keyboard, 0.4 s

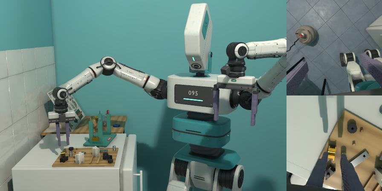R -414 528 1529, 1 100 1, 95 -1 31, 30. L 340 309 1143, 0 100 0, -83 0 56, 128. Base. Camera 607, 0 18 98, 100 1 0

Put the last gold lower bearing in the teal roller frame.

R> a3 f16 s5 e2
